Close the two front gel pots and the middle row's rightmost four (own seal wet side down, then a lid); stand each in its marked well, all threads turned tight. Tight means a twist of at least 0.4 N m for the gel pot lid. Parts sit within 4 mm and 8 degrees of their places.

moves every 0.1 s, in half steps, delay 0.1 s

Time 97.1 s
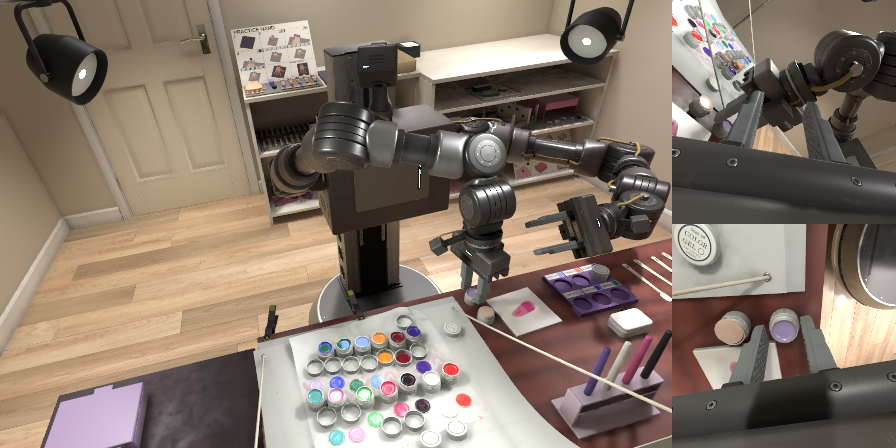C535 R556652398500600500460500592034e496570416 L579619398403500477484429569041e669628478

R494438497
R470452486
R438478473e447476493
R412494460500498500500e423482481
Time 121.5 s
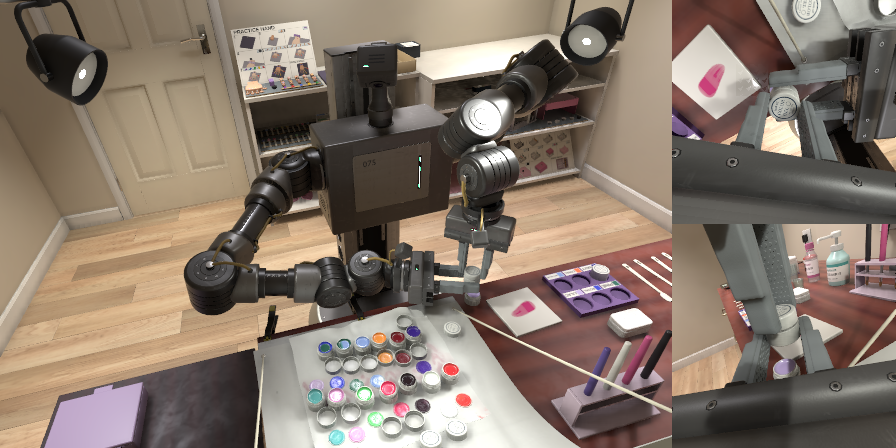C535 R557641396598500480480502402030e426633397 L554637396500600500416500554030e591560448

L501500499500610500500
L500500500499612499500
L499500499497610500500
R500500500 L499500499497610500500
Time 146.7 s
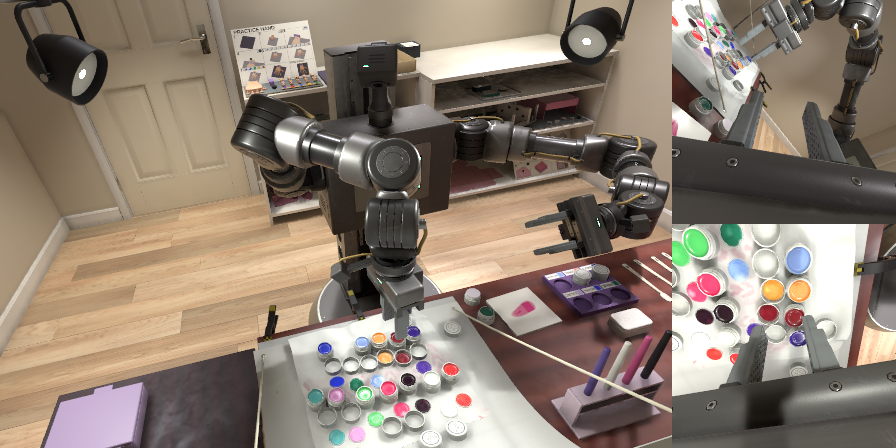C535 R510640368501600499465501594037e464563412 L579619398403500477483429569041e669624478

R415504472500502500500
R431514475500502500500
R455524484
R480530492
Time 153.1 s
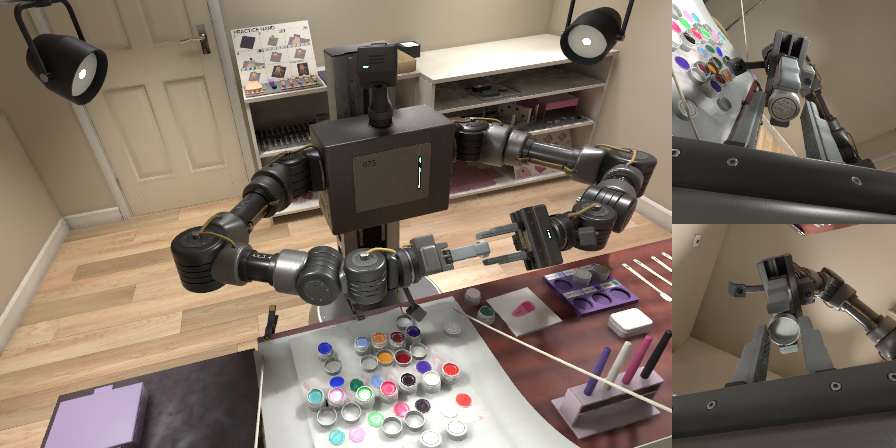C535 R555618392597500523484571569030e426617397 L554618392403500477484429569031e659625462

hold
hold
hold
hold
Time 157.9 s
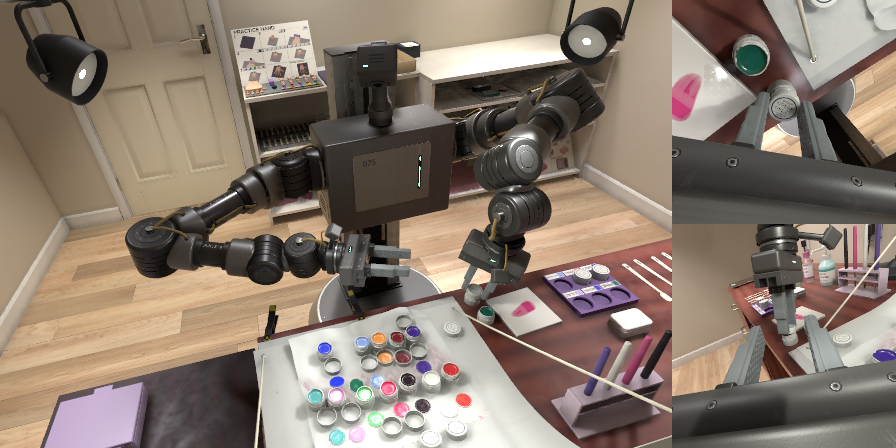C535 R524632402598500480480502402041e394623417 L556651398482597516417476551030e604572442

L497502503488500489500
L497500503491500489500
hold
L499502501
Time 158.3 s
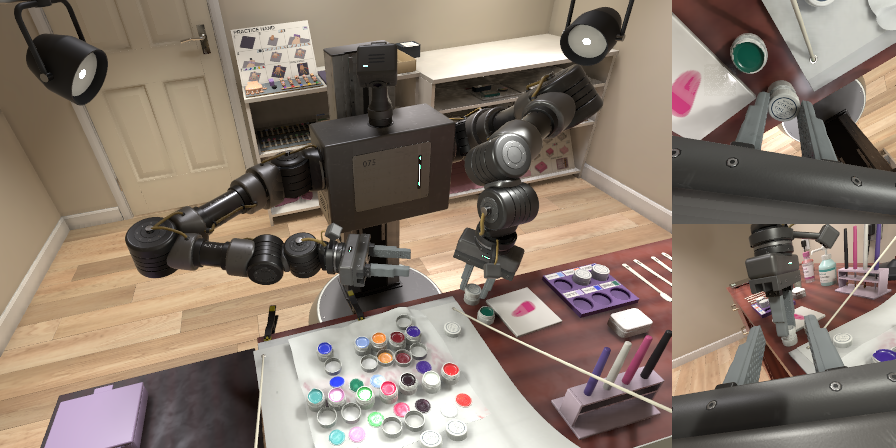C535 R524632402598500480480502402041e394623417 L556651399488599510416485552030e603571442

hold
L499504501499500499500
L499504501496500496500
L499504501493500493500
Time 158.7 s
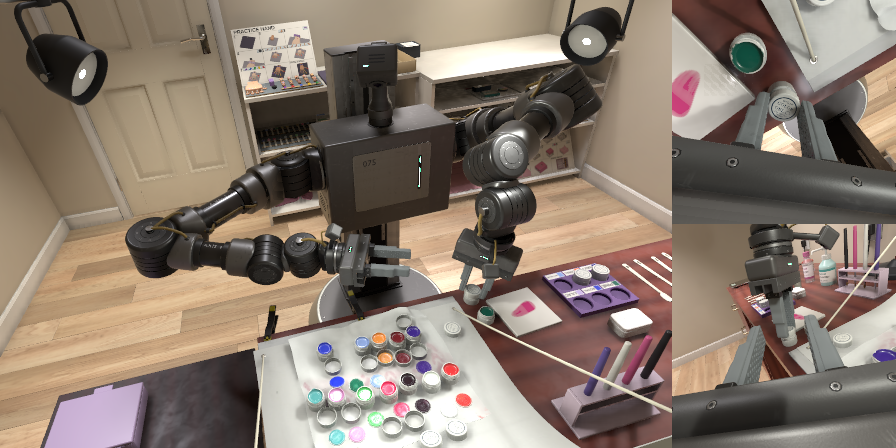C535 R524632402598500480480502402041e394623417 L556652399489599510416486552030e602571442

L500502500489500488500
L500504500487500485500
L500504500488500486500
L500504500491500492500
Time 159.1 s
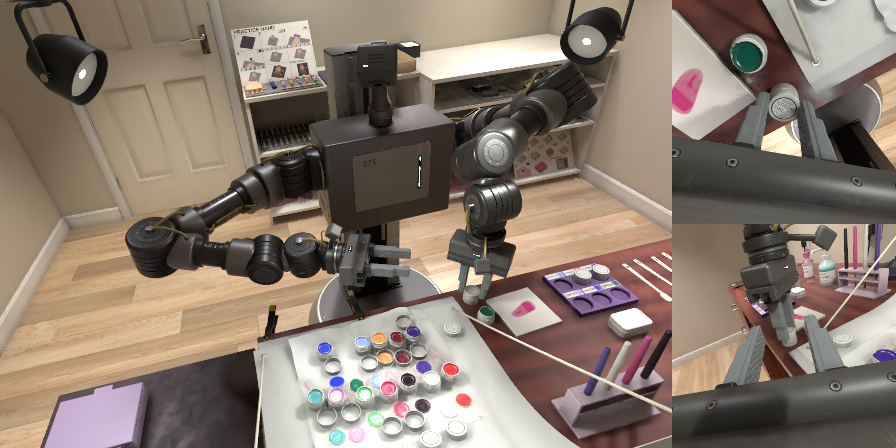C535 R524632402598500480480502402041e394623417 L556652399499600501415498552030e599568443

L500502500497500497500e493494505
hold
hold
hold
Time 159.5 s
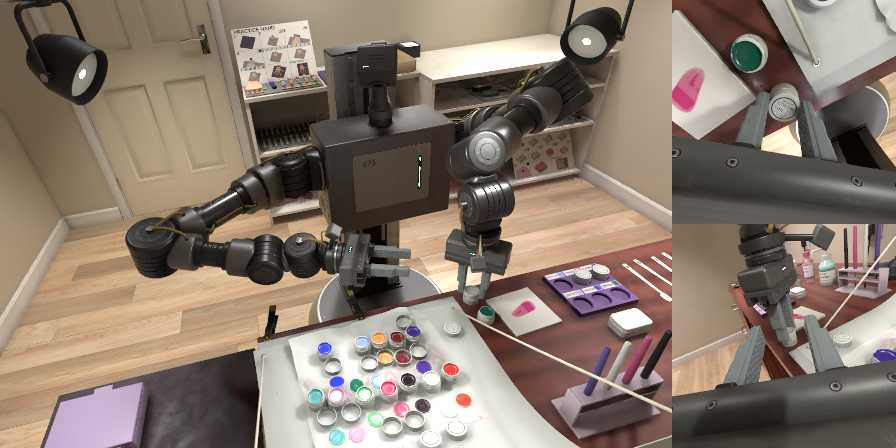C535 R524632402598500480480502402041e394624417 L555652399500600500415500552030e599568444

L500504500
L500508500500508500500
L500508500500544500500
L500508500500586500500
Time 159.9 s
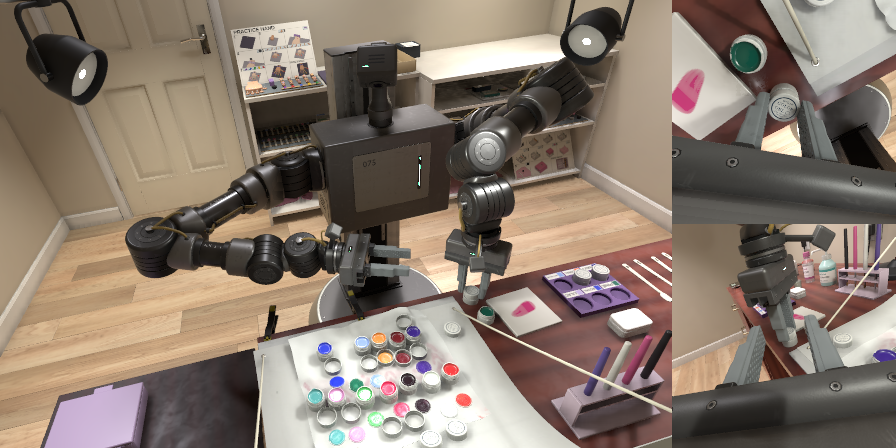C535 R524632402598500480480502402041e394623417 L555652399500600500417500556030e599568444

L500508500501610499500e484480512
L500508500501614499500e482478514
L500508500500616500500e482480514
L500508500500618500500e485482513
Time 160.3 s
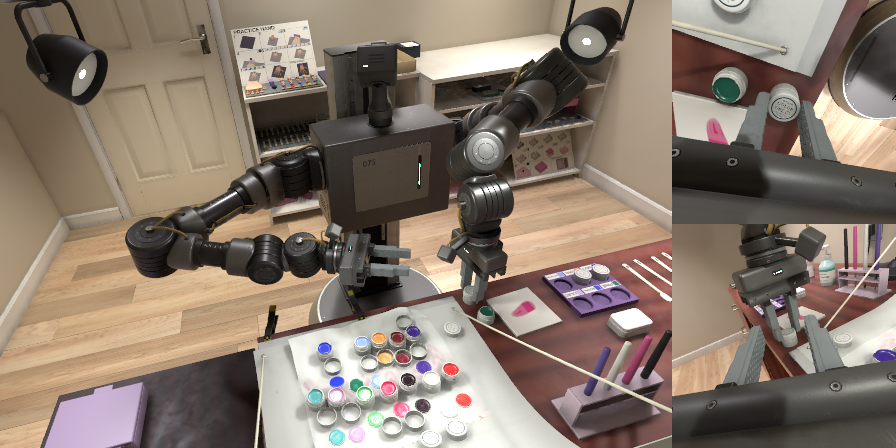C535 R524632402598500480480502402041e394623417 L555652399500600500476500597030e596564446

L500508500500616500500e484482512
L500508500500616500500e481482512
L500508500500616500500
L501508501500616500500e488492508
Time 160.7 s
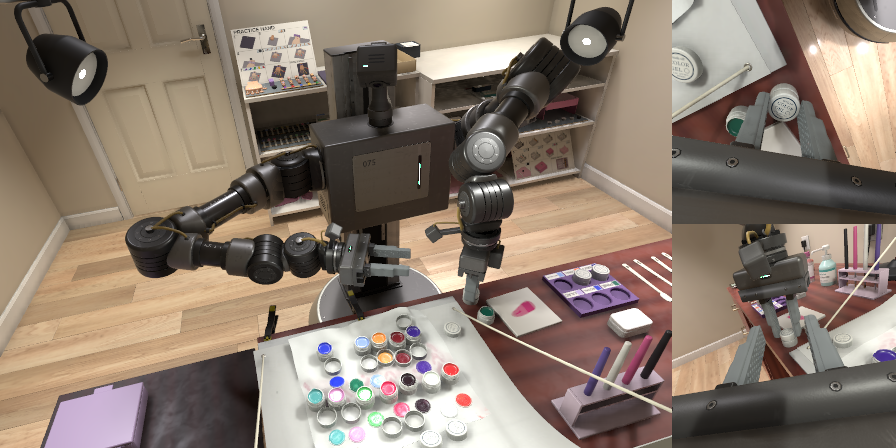C535 R524632402598500480480502402041e394623417 L555652399500600500553500585030e592560449

L501508501501618499500e492496503
L501508501501616499500e497502497
L501508501501616499500e500502497
L501508501500614500500e503502497
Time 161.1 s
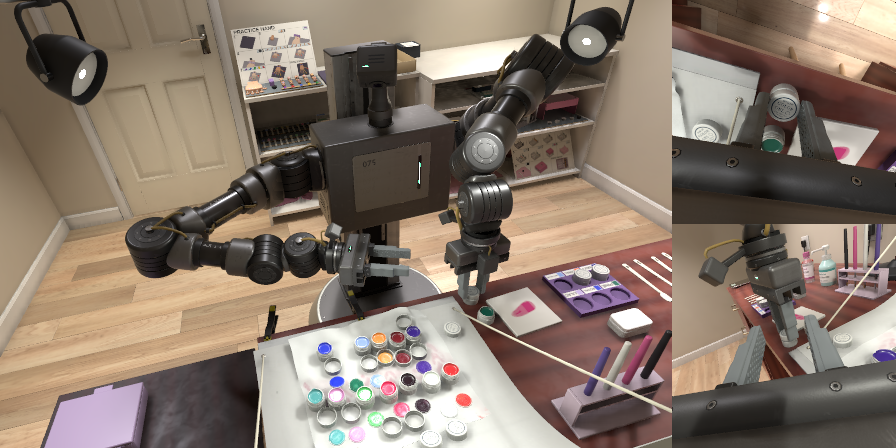C535 R524632402598500480480502402041e393623417 L555653399500600500599500511030e590558450

L501508501501616501500e503504497
L501508501503616500500e501504496
L501508501501616499500e501506496
L501508501500616500500e501504496
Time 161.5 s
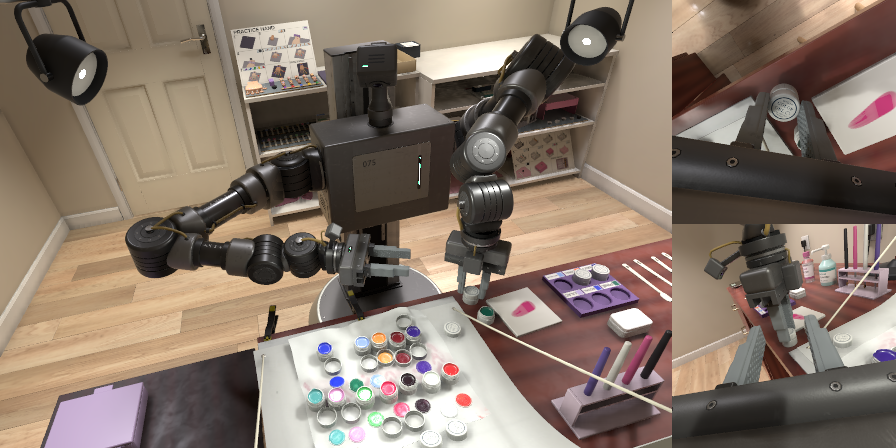C535 R524632402598500480480502402041e393623417 L555653399500600500583500445030e591558450

L501508501500618500500e501502499
L501508501503616500500e501504496
L501508501501616499500e497504497
L500508500501608499500e500506497
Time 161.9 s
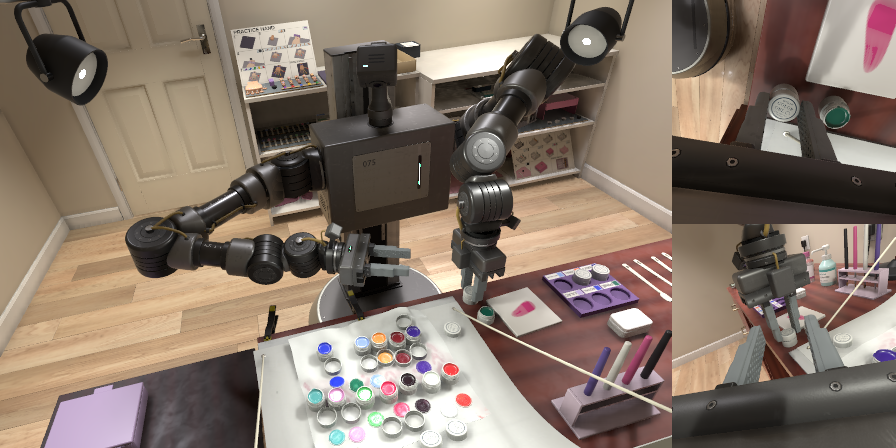C535 R524632402598500480480502402041e394623417 L555653399500600500518500402030e591558450

L500508500500570500500
L500508500501530501500
hold
hold
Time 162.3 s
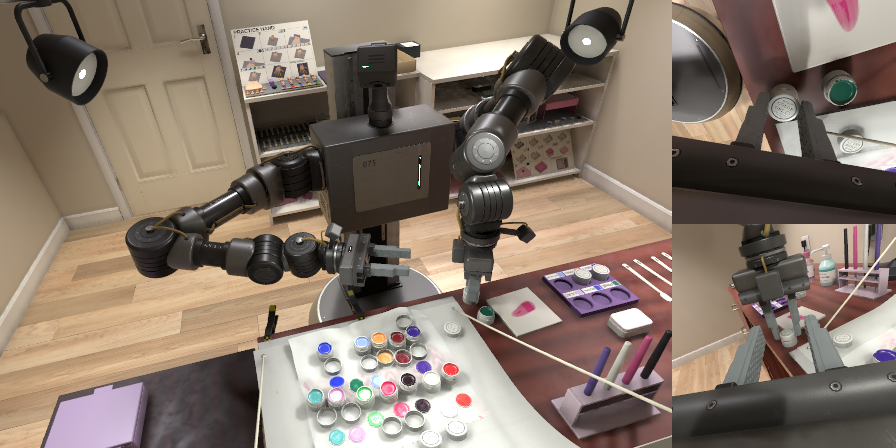C535 R524632402598500480480502402041e394624417 L555653399500600500477500403030e591558450

L500498500
L500488500500494500500
L500480497500456500500
L499476499500414500500
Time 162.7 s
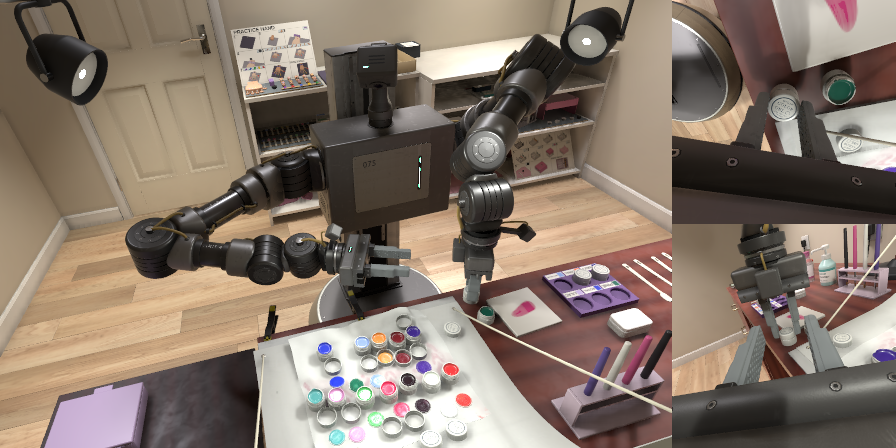C535 R524632402598500480480502402041e393624417 L555651399500600500481500402030e591558451

L497478497500392500500
L498480496500388500500
L498480496500386500500
L498480496500386500500
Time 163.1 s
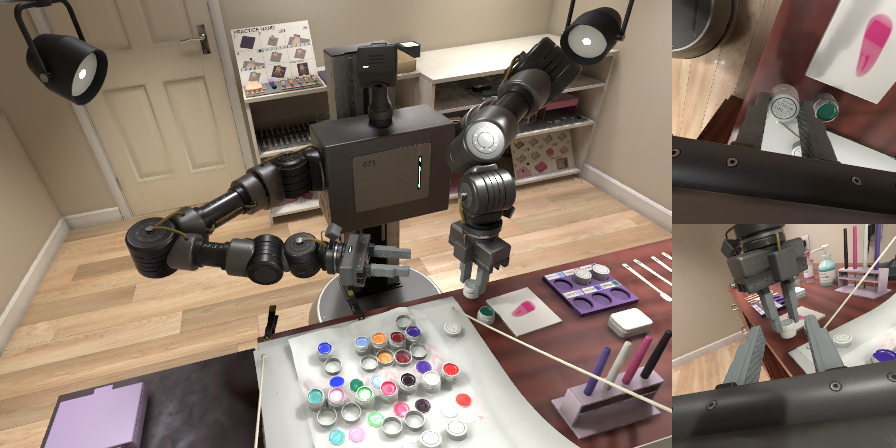C535 R524632402598500480480502402041e393623417 L555647398500600500553500415030e593560449

L496480496500386500500
L496480496500388500500
L496480496500388500500
R506502500 L498480496501386499500e491500498
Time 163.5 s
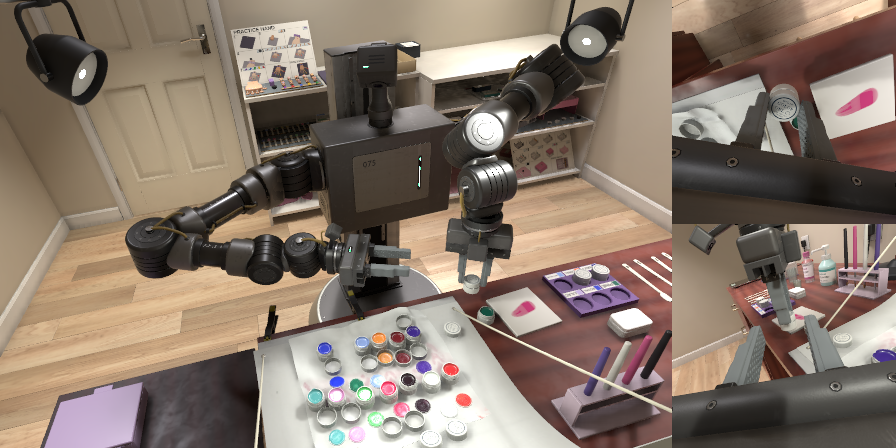C535 R524632402598500480480502402041e393623417 L554643397500600500598500478030e595562447

R525512496 L498480496501386499500e485490505
R550522489 L497478497500386500500e483486509
R571530484 L497480497500388500500e488486511
R586532483 L498482496500386500500e488490508
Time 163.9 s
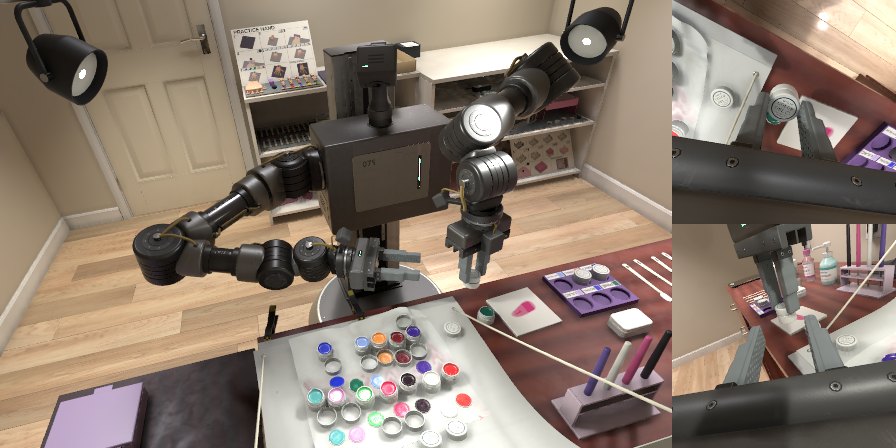C535 R531635401598500480480502402041e398625413 L554639397500600500584500555030e592562447

R586526483 L498488496500386500500e492496503
R580522483 L499496499500386500500e497498503
R570512485 L500498500500386500500e500500500
R559506489 L501500501500386500500e501500499
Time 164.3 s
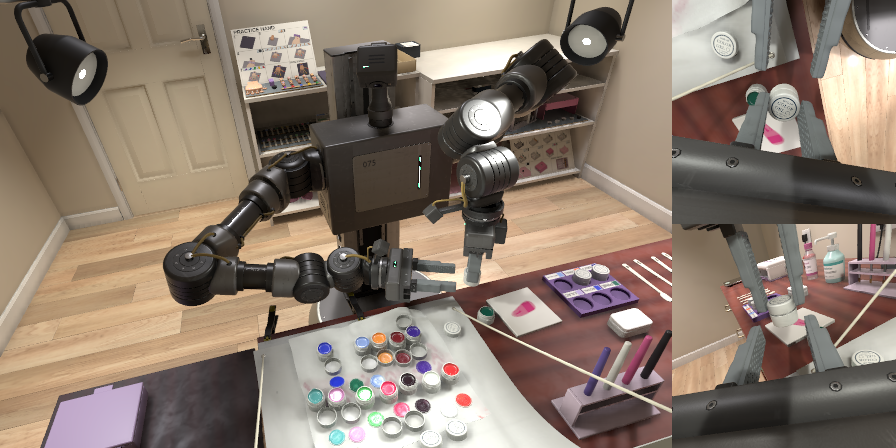C535 R548640397598500480480502402041e416630402 L553637396500600500519500598030e591560448

R543502491 L501500501500386500500e500500500
R532500494 L500500500500386500500e497498503
R518500498 L500500500500386500500e500500500
R507500498500500500460 L500500500500392500500e500498500
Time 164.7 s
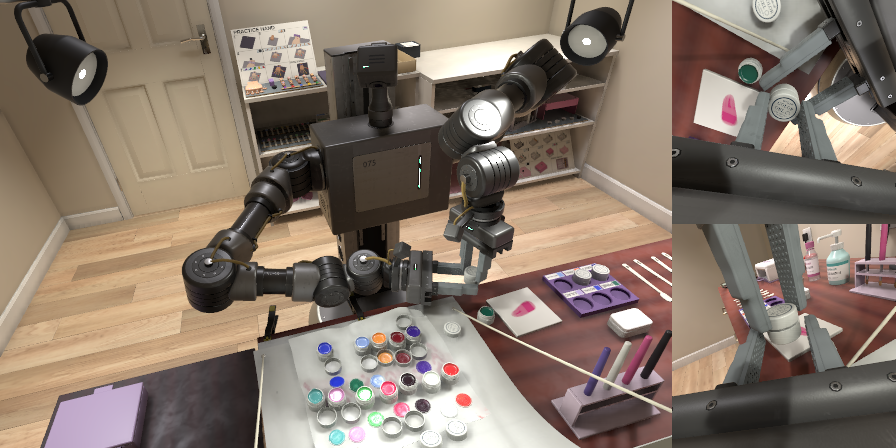C535 R556641396598500480480502402041e426631397 L554637396500600500443500582030e591560449

R500500500500500500460 L500500500500430500500
R499500501500500500460 L499500501500470500500
hold
R501500501500500500490
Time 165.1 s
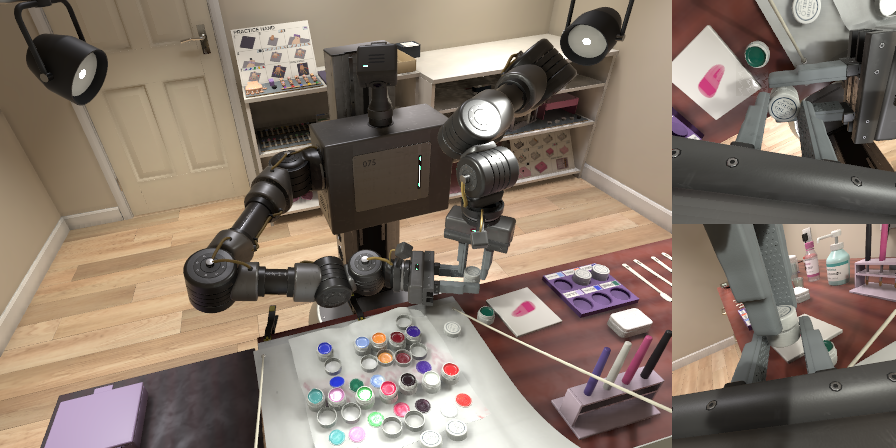C535 R557641396598500480480502402030e427631397 L554637396500600500414500552030e591560448

R500500500500500500490
R500500500500500500490
hold
hold
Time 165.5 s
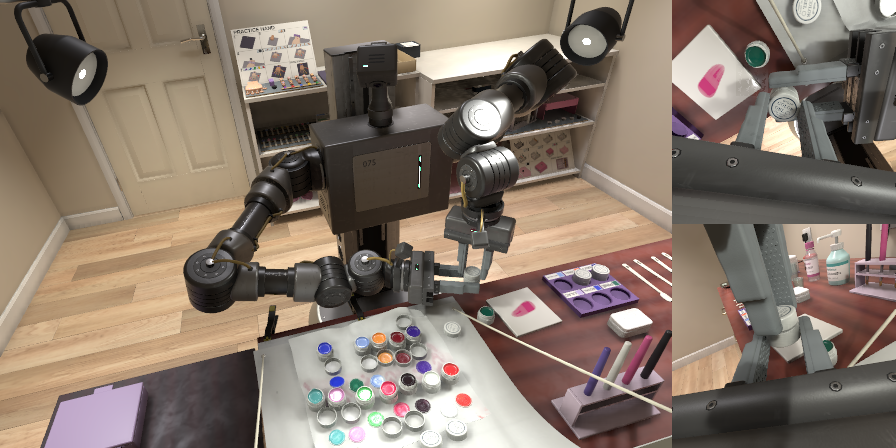C535 R557641395598500480480502402030e427631397 L554637396500600500415500552030e591560448

hold
hold
L500498500500544500500
L500498500500588500500e490482517
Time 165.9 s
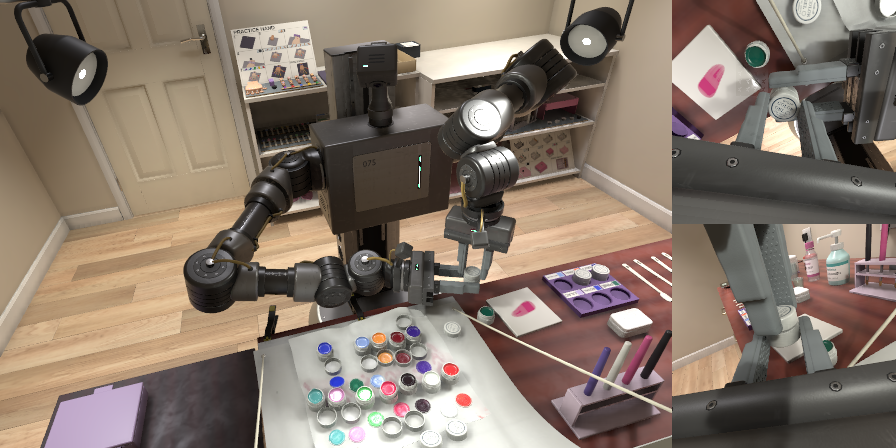C535 R557641395598500480480502402030e427631397 L554637396500600500416500554030e591560448

L500498500500610500500
L500498500500610500500
L500500500499610501500
L500500500499610501500e487478520
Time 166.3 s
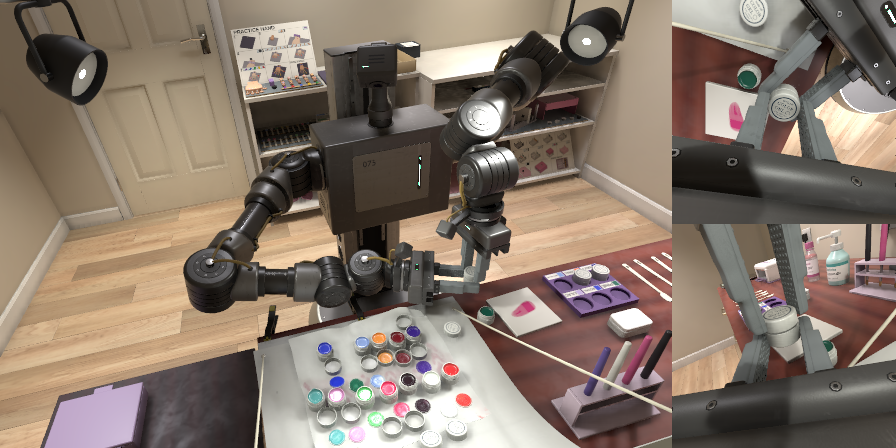C535 R557641395598500480480502402030e427631397 L554637396500600501475500597030e588557451

L500500500500612500500
L500498500500612500500
L500498500500612500500
R501500501 L500500500499612501500e497494506
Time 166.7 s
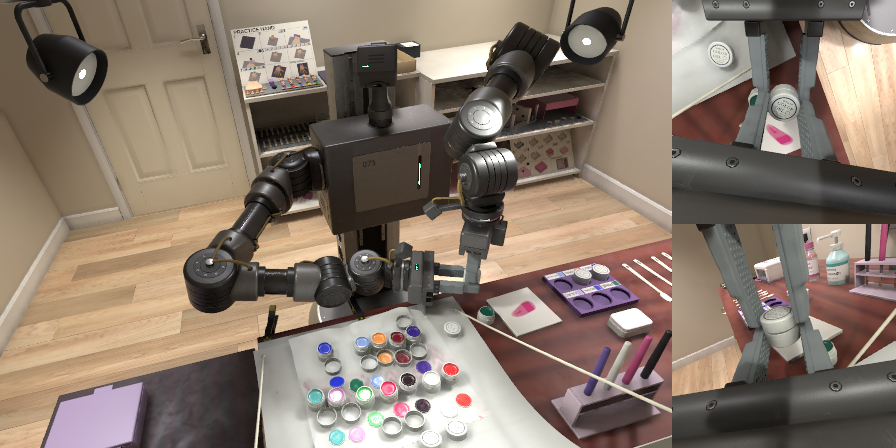C535 R557641395598500480480502402030e427631397 L553637396500600501551499586030e585553455

L500498500499610501500e507502498
L500500500500610500500
L500500500500610500500e503500500
L500498500500612500500e506502497
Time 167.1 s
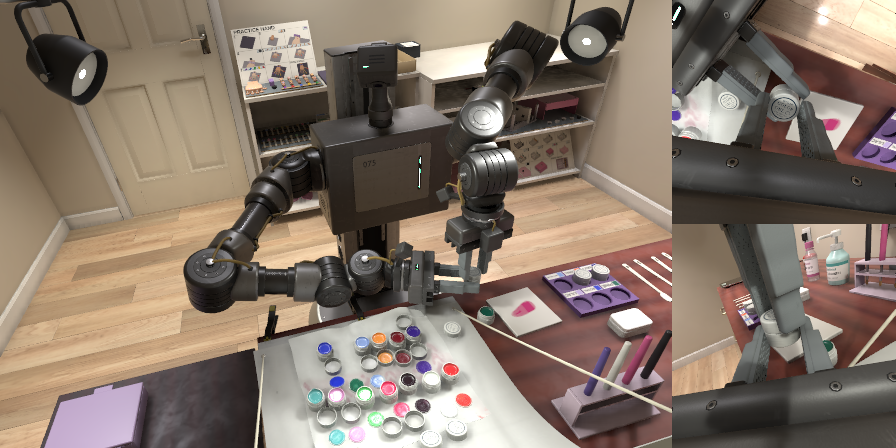C535 R557641395598500480480502402030e427631397 L554637396500600500597499526030e584552456

L500498500500612500500e507504495
L500500500501612501500
L500500500501612501500e500498503
L500498500500612500500e503500500
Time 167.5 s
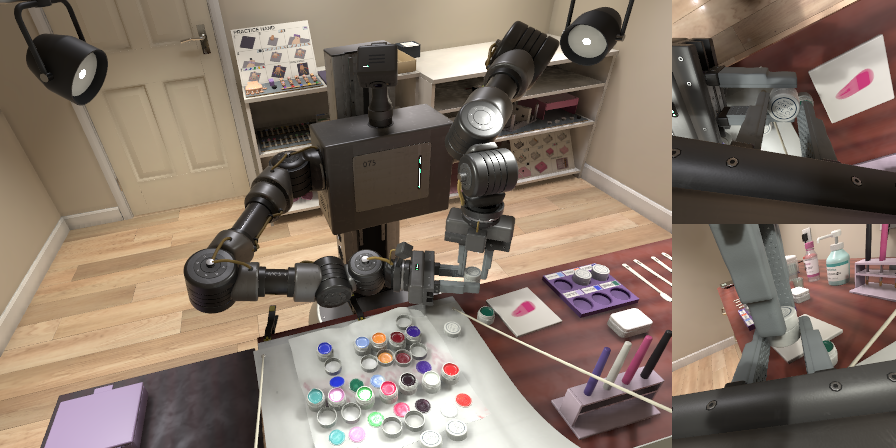C535 R557641396598500480480502402030e427631397 L554637396500600501586500450030e585552456

L500498500499610501500e507502498
L500500500500612500500e503500500
L500500500500614500500e499498501
L500500500500608500500e500500500
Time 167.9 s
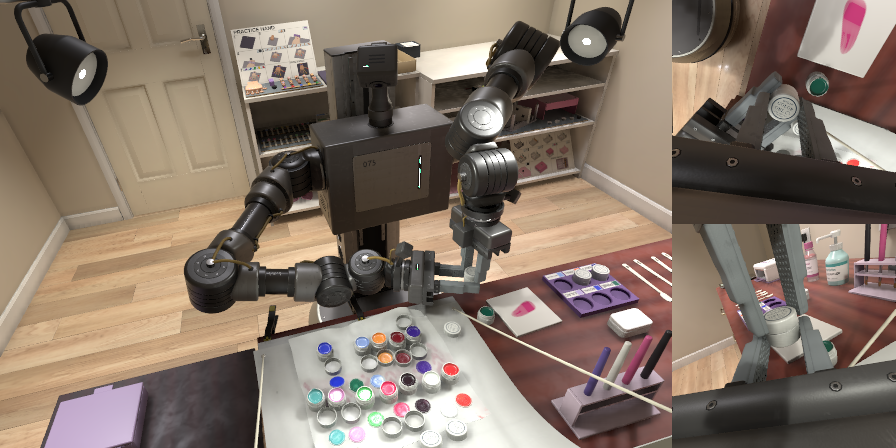C535 R557641395598500479479502402030e427631397 L554637396500600500527500404030e585552456

L501500501500570500500
L501498501500532500500
hold
hold
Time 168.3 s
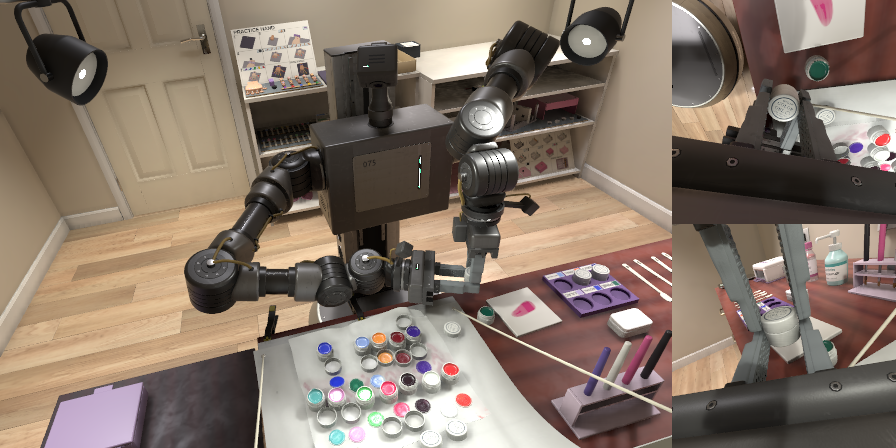C535 R557641396598500479479502402030e427631397 L554637396500600500487500401030e585552456

hold
L500500500500526500500
L500500500500548500500e500500500
L499500501500562500500
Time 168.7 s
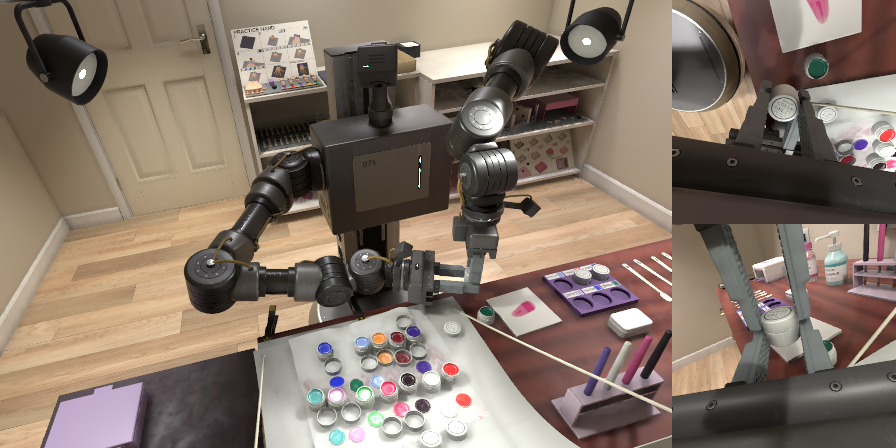C535 R557641395598500478478502402030e427631397 L554637396500600500478500402030e584552456

L499498501501560501500
L501498501501540501500
L500498500500518500500
L500500500
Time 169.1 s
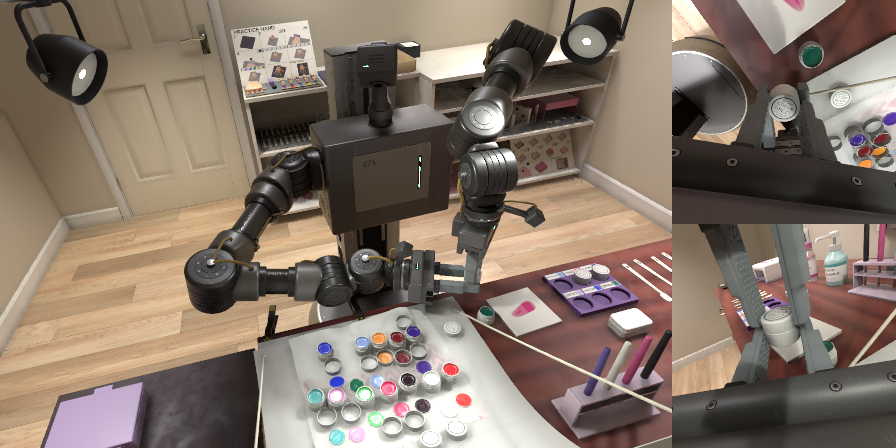C535 R557641396598500479479502402030e427631397 L554637396500600500449500414030e584552457

hold
hold
L500500500500548500500
L500500500500588500500
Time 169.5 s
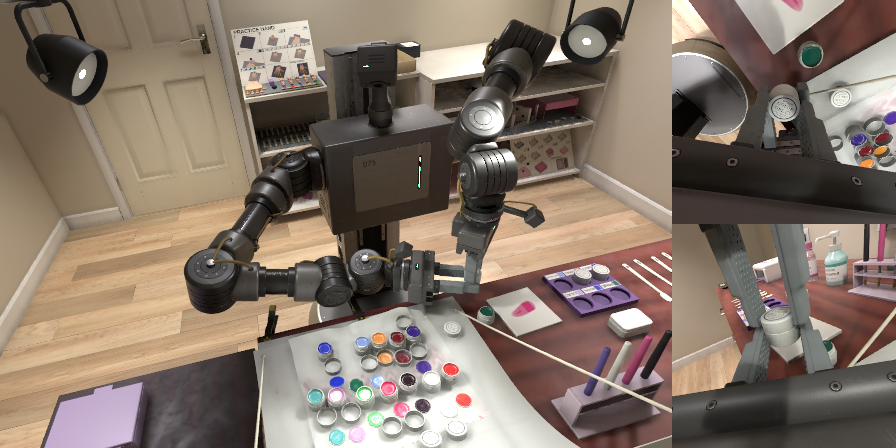C535 R557641395598500479479502402030e427631397 L554637396500600500446500416030e584551457

L500498500500572500500
L501498501500534500500
hold
hold
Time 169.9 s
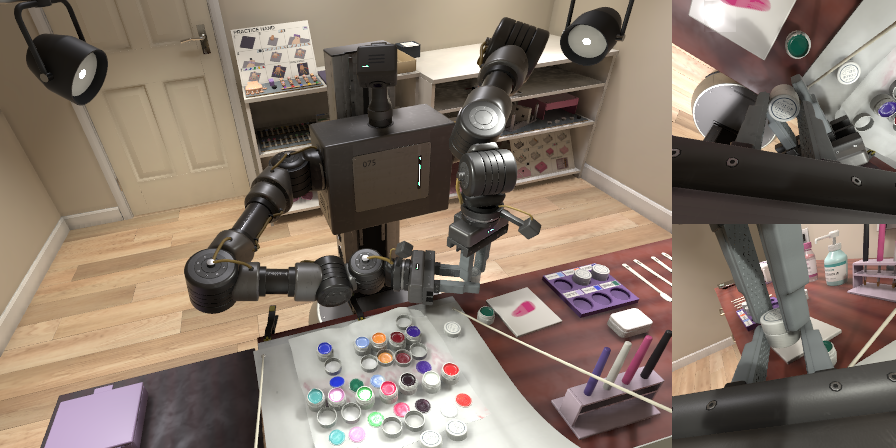C535 R557641395598500478478502402030e427631397 L553637396500600501418500443030e581550458

hold
R499500501500496500514
hold
hold
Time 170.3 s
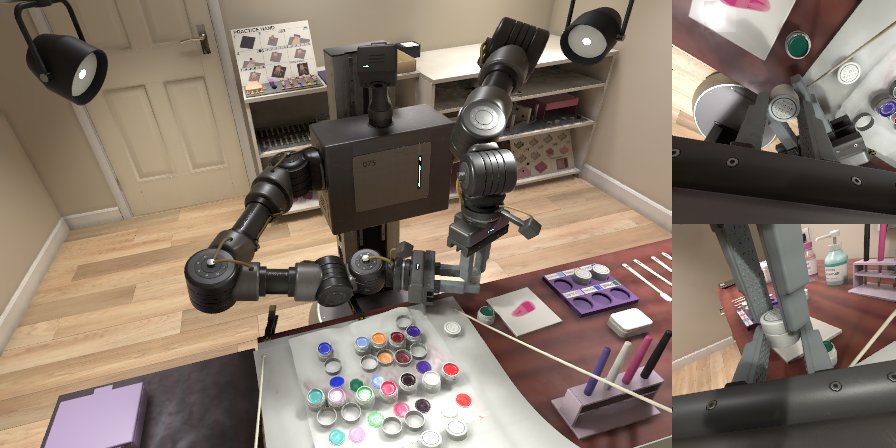C535 R557641395598500479479502402030e427631397 L554637396500600500418500443030e581550458

hold
hold
hold
R490498502
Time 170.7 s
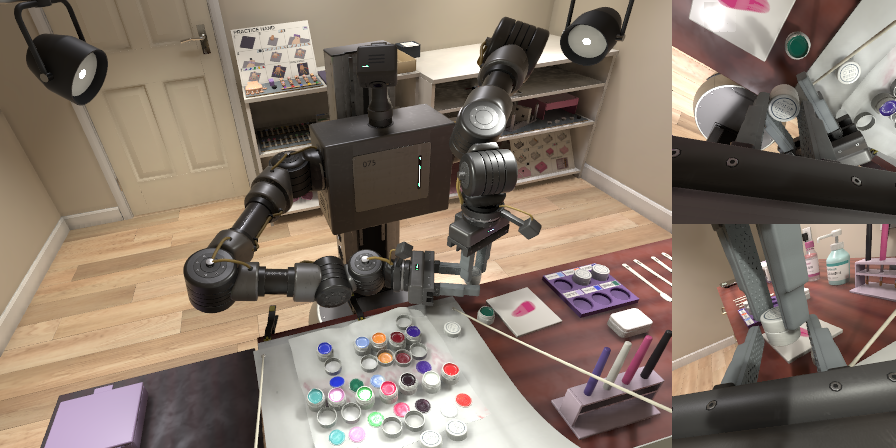C535 R557641396598500480480502402044e427631397 L554637396500600500417501444030e581550458

R472498507e472494510
R448494512e449492521
R430486515e428486532
R423468516e418474539 L503500500500476500500
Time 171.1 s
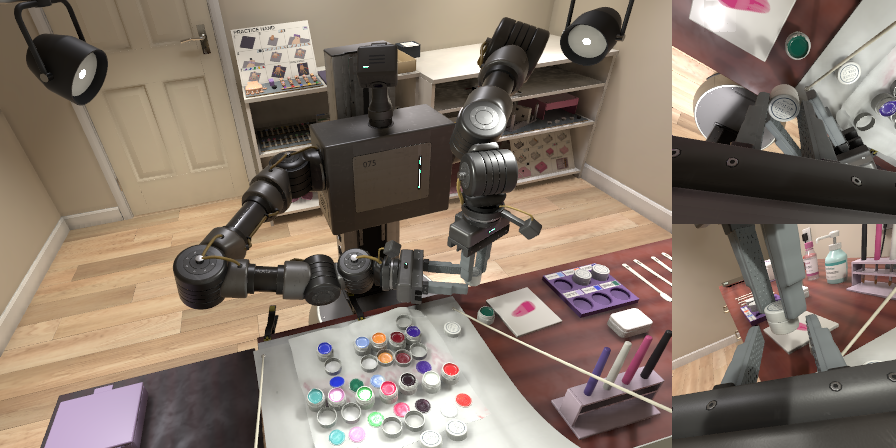C535 R549640397598500480480502402044e421630399 L554637396500600500417500444030e581550458

R424448515e421456542 L508502500500434500500
R429446503503502500500e426450546 L524500497499400501500
R438470482506506503500 L537500495499390501500
R443494465519516506500 L551502495500388500500
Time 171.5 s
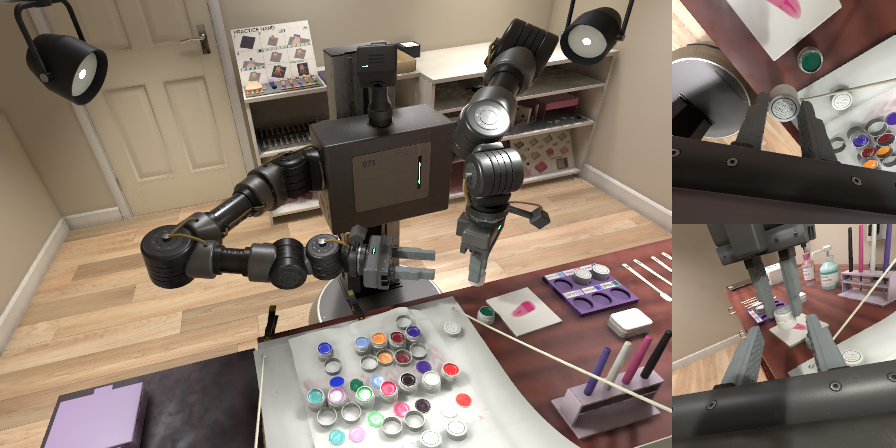C535 R534631399598501479479503402044e405623408 L557637396500600500454500411030e585551457

R450506457536530514500 L561504493501388499500
R451510458548542519500 L570504491501386499500
R451510461553548521500 L579504491500388500500
R450510463553548521489e516374515 L583504489499390499500
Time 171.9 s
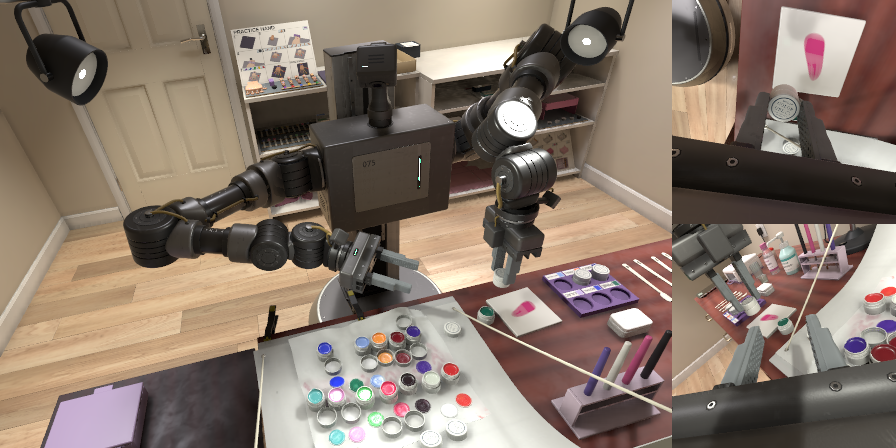C535 R524633390590518460457524413044e398614414 L569638394500600501531501405030e595555454

R449510461553550521500 L586504489499390499500
R444510463554550524500 L587504490500386500500
R445510466554550524500 L584504490500388500500
R445510466554550524500 L579506491501390499500
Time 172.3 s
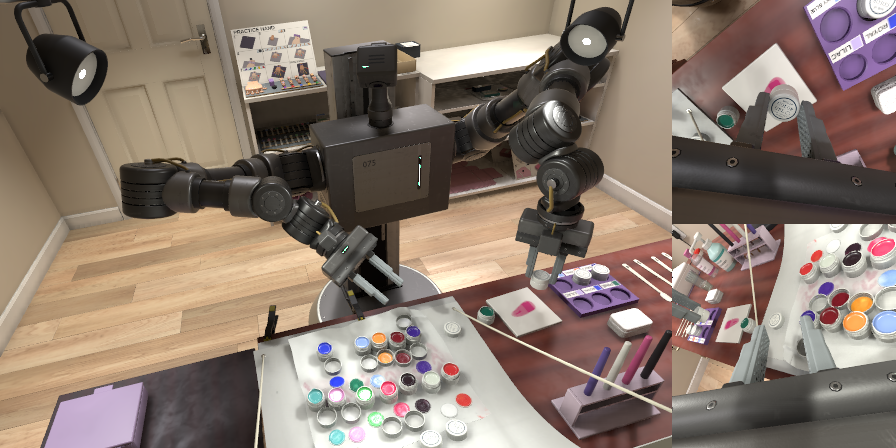C535 R513635383570547446428542445033e402589417 L587639392499600500589501455030e608559453

R443512467555552523500 L575504489501388499500
R442510472556550524500 L568504491501388499500e528516499
R442510474556550524500 L558504493499388499500e523512499
R444508476555550523500 L542502495499388499500e516506501
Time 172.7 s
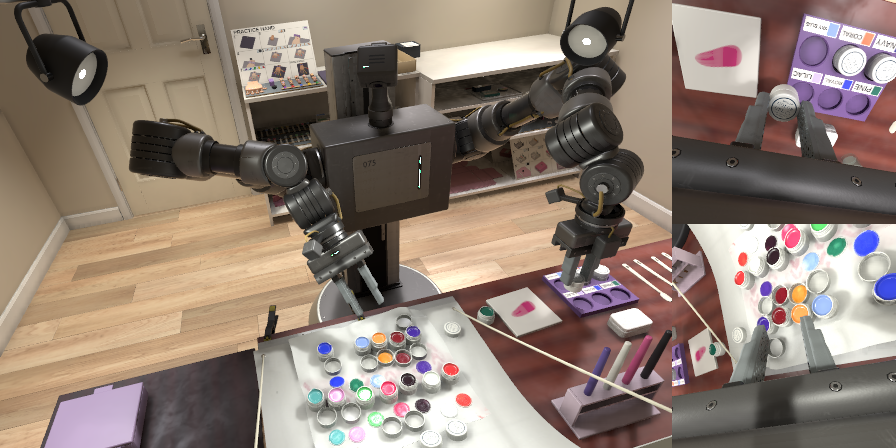C535 R502637377542576450410543490033e412571421 L601640390499600501595500531030e616564452

R447508479555548523500 L528500496500388500500e508504500
R448508480555546523500 L517500496500412500500e500498500
R448508480555548523500 L507500498500454500500
R450510481551544522500
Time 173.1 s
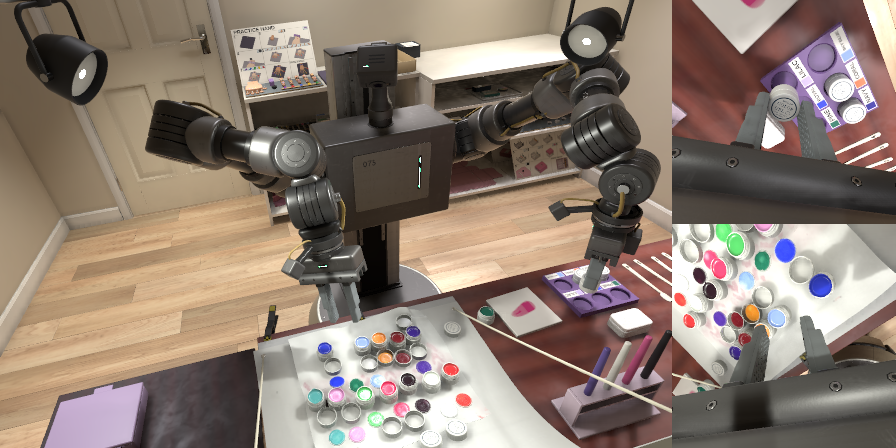C535 R490638372515595474409524534033e424564420 L607640389500600500554500584030e618565452

R451514483545540519500
R462524485532528513500
R477534490517514508500e526512480
R490530493e507510490
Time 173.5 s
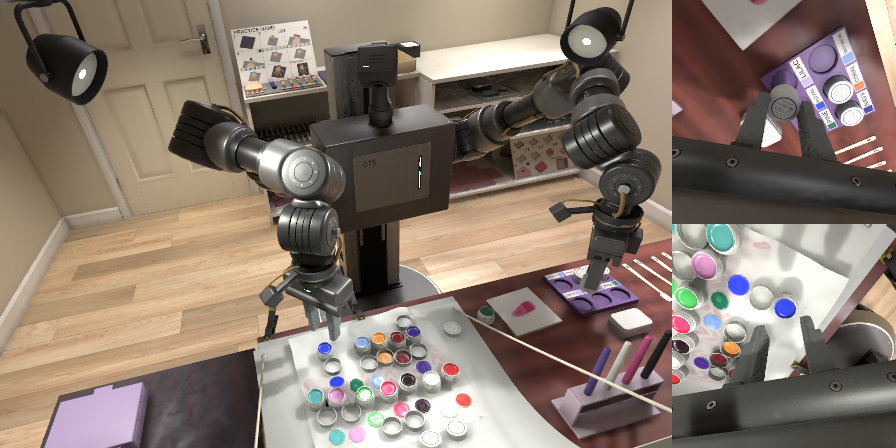C535 R482642369501600499419501559033e436564414 L607640389500600500553500585030e618565452

R497516497e501506496
Re497502500
R500500500
hold
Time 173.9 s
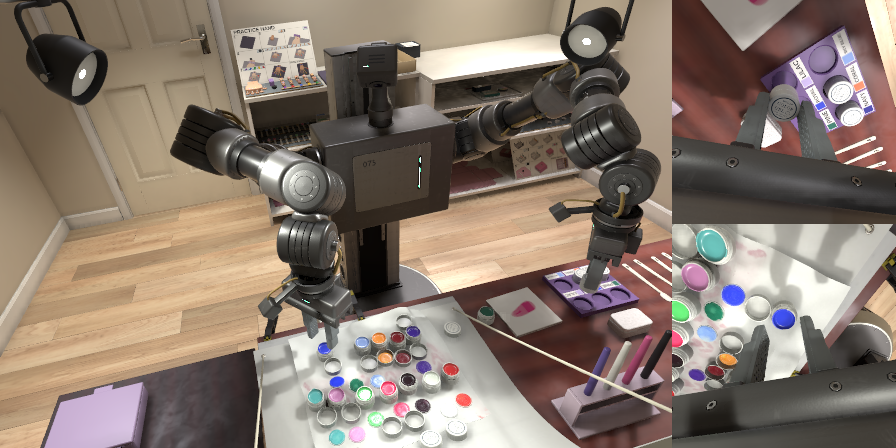C535 R481645368500600500420500559033e438565413 L607640389500600500553500585030e618565452

R500502500 L500504500
R500518500 L500522500
R500534500 L500542500
R500538500 L501550501
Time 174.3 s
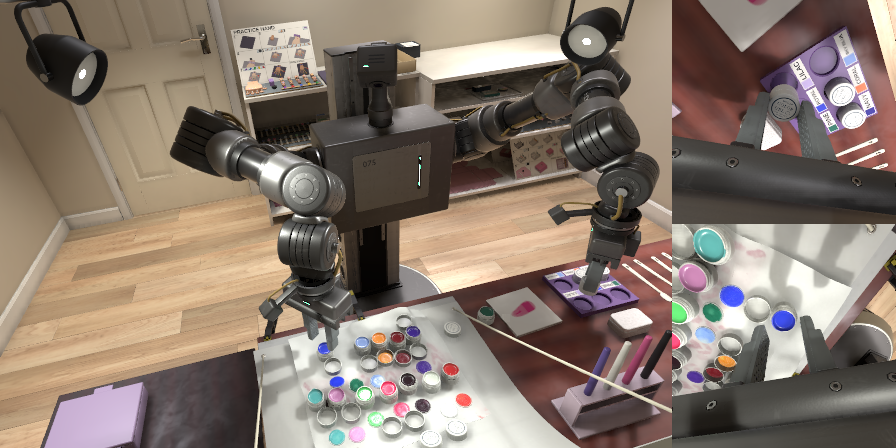C535 R481647368500600500420500559033e437566412 L607642390500600500553500585030e619566452

R501530499 L500546500
R501514501 L499534501
L500522500
L501510501
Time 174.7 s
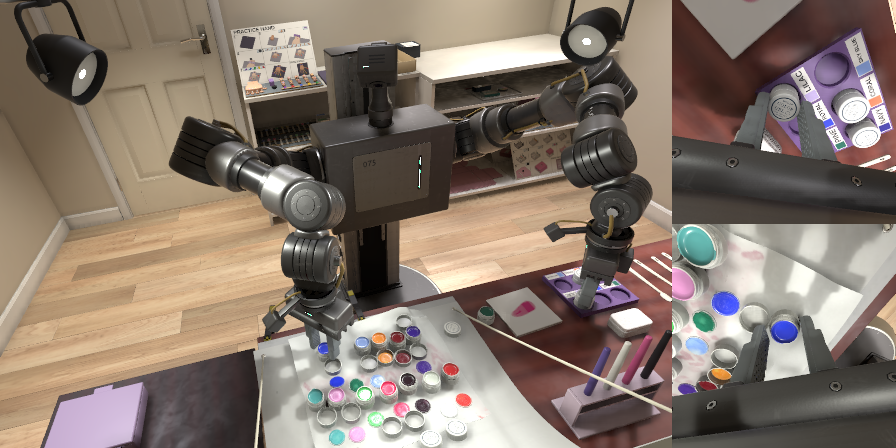C535 R481652368500600500419500559033e436569410 L607651390500600500553500585030e623570450

hold
L500500500
hold
R500500500500500500490 L500500500500498500510
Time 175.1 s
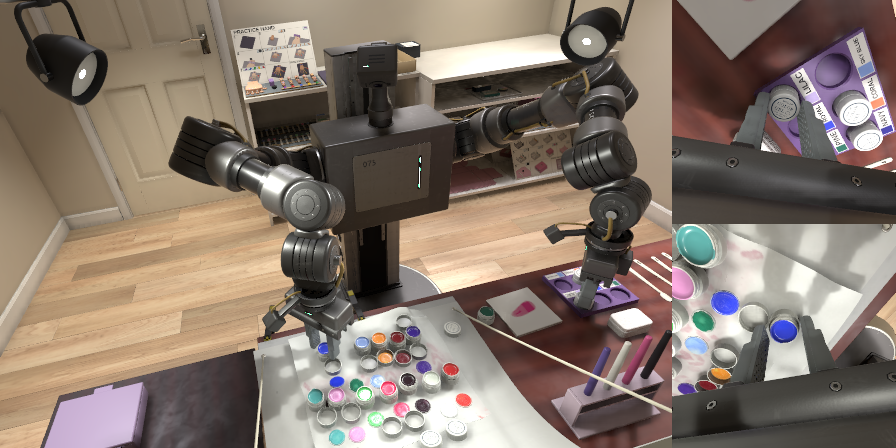C535 R481652368500600500419500559033e436569410 L607652390500600500553500585030e623571450

L500500500500498500507
hold
hold
hold
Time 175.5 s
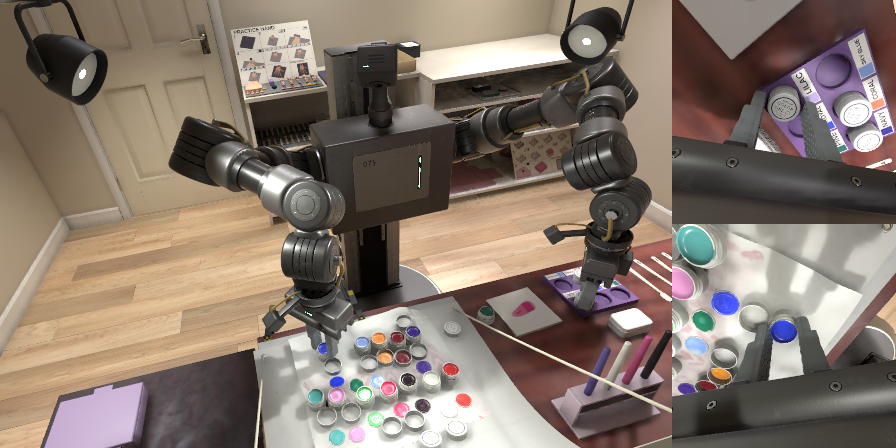C535 R481652368500600500419500559026e436569410 L607652389500600500552500585037e623571450

hold
R500500500500500500497
R500500500500500500497
R500500500500500500497
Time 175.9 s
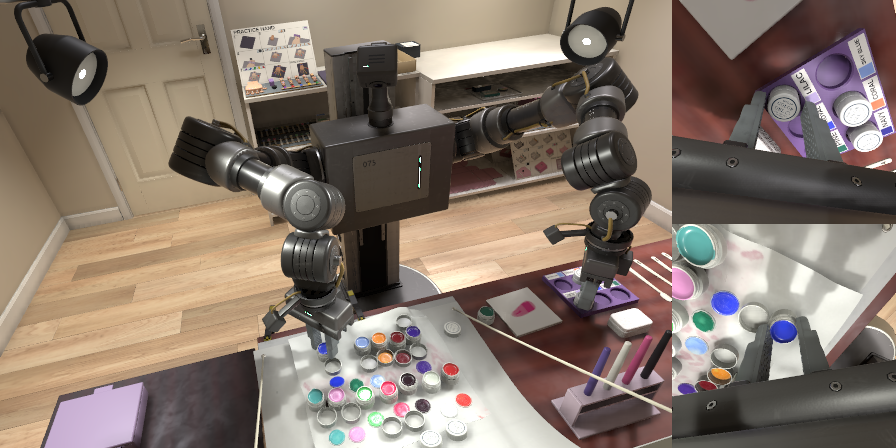C535 R481652368500600500419500559026e436569410 L607652389500600500552500585037e623571450

R500500500500500500497
R500500500500500500497
R500498500500500500497 L500496500
R500492500500500500497 L500480500
